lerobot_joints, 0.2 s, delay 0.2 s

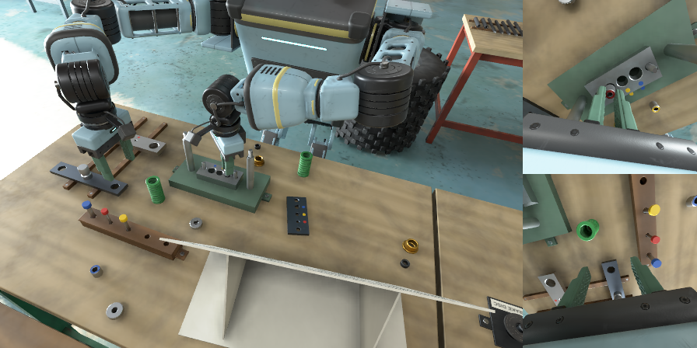R joints 122 45 -95 88 94 -90 -47, 563 -280 132, 0 0 -100, 100 0 0, 63. L joints 122 1 -102 93 95 -78 46, 421 -75 74, 0 0 -100, -70 -71 0, 15. Torso joints 406. Base. Camera 923 186 617, -67 -22 -71, -35 94 4
{"right_j1.pos": 122.5, "right_j2.pos": 45.2, "right_j3.pos": -94.8, "right_j4.pos": 88.4, "right_j5.pos": 94.0, "right_j6.pos": -89.6, "right_j7.pos": -46.9, "right_grip.pos": 57, "left_j1.pos": 122.5, "left_j2.pos": 0.6, "left_j3.pos": -102.2, "left_j4.pos": 92.8, "left_j5.pos": 95.0, "left_j6.pos": -77.6, "left_j7.pos": 46.3, "left_grip.pos": 13, "t1.pos": 405.9, "forward.pos": 0.0, "left.pos": 0.0, "turn_left.pos": 0.0}

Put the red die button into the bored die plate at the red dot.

{"right_j1.pos": 122.5, "right_j2.pos": 45.1, "right_j3.pos": -94.8, "right_j4.pos": 88.3, "right_j5.pos": 94.0, "right_j6.pos": -89.6, "right_j7.pos": -46.9, "right_grip.pos": 57, "left_j1.pos": 121.0, "left_j2.pos": 0.4, "left_j3.pos": -103.2, "left_j4.pos": 92.5, "left_j5.pos": 93.5, "left_j6.pos": -76.6, "left_j7.pos": 46.5, "left_grip.pos": 7, "t1.pos": 405.9, "forward.pos": -0.1, "left.pos": 0.2, "turn_left.pos": 0.0}
